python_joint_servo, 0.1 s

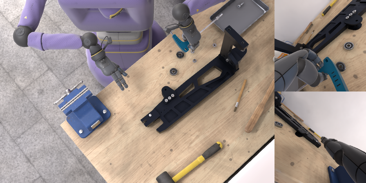R joints 100 18 -88 109 -143 62 -111, 541 70 65, 29 22 -93, 76 54 36, 27, tips 51 88 63, 26 131 84, 7 131 84. L joints 128 82 -97 136 84 -109 96, 378 383 85, -23 -12 -97, -64 -73 24, 11, tips 17 -25 105, 26 -51 106, 7 -51 106. Torso joints 241. Camera 1175 323 1672, -33 -9 -94, -4 100 -8
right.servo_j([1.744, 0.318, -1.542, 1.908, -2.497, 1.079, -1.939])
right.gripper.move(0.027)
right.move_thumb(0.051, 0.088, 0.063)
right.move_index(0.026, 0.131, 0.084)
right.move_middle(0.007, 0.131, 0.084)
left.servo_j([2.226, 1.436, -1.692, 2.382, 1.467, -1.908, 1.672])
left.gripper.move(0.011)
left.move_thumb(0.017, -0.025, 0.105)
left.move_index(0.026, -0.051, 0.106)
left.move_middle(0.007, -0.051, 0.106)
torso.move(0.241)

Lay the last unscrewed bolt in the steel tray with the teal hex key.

right.servo_j([1.744, 0.316, -1.543, 1.904, -2.495, 1.077, -1.941])
right.move_thumb(0.051, 0.089, 0.063)
left.servo_j([2.235, 1.614, -1.656, 2.387, 1.481, -1.931, 1.502])
left.gripper.move(0.000)
left.move_thumb(0.022, -0.061, 0.088)
left.move_index(0.026, -0.027, 0.092)
left.move_middle(0.007, -0.035, 0.097)
